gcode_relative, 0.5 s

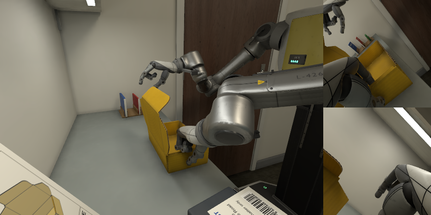R 734 -227 211, 63 -11 -77, 77 1 64, 24, tips 14 23 134, 16 78 135, 7 48 77, -11 43 71. L 691 71 34, 13 -18 -98, 0 98 -18, 0, tips 17 -43 132, 18 -63 134, 7 -50 67, -11 -46 60. Base. Camera 892 441 343, -30 -90 -32, -95 32 -2

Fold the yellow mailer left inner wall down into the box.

T1 G91 G1 X42.0 Y-102.4 Z-14.2 A-7.4 B10.8 C-3.6 S22.5
T1 M100 (middle) 0.0 0.6 1.4
T1 M100 (ring) 0.0 0.2 1.5
T2 G91 G1 X0.1 Y-0.3 Z0.0
